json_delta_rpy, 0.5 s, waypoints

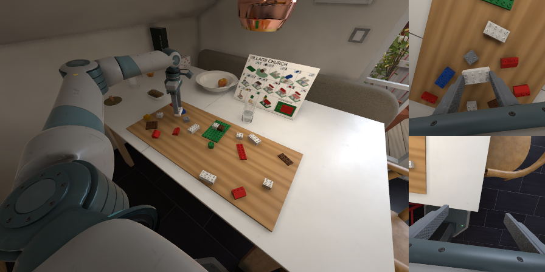R 420 -310 331, 0 0 -100, 0 -100 0, 128. L 594 617 102, 0 1 -100, -85 -53 0, 57. Base. Head 38 43. Camera 119 52 574, 57 45 -69, 62 -78 0

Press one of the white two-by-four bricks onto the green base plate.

{"right": {"position": {"x": -0.2, "y": -0.3, "z": -0.1}, "rotation": {"roll": 0.1, "pitch": -0.1, "yaw": 0.0}}, "left": {"position": {"x": 26.3, "y": -126.9, "z": 2.7}, "rotation": {"roll": -0.2, "pitch": 0.1, "yaw": 36.3}, "grip": 0.36}, "base": {"forward": 0.1, "left": 0.0, "turn_left": 0.0}}
